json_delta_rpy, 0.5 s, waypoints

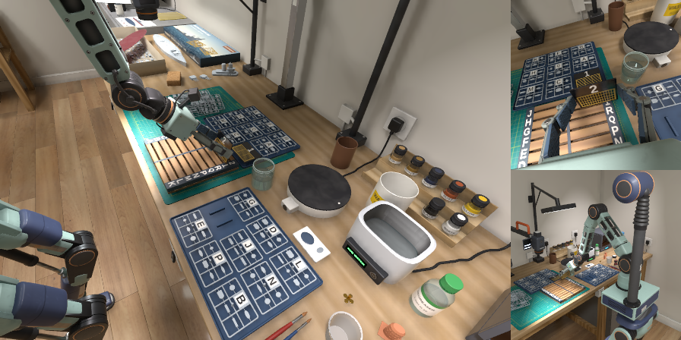R 615 -34 880, 70 -5 -71, -3 -100 5, 93. Base. Camera 372 -588 1338, 41 60 -68, 85 -52 6

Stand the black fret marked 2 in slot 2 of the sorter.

{"arm": {"position": {"x": 17.2, "y": 36.6, "z": -3.3}, "rotation": {"roll": 1.9, "pitch": -17.9, "yaw": 1.9}, "grip": 0.60}, "base": {"forward": 0.0, "left": 0.1, "turn_left": 0.0}}
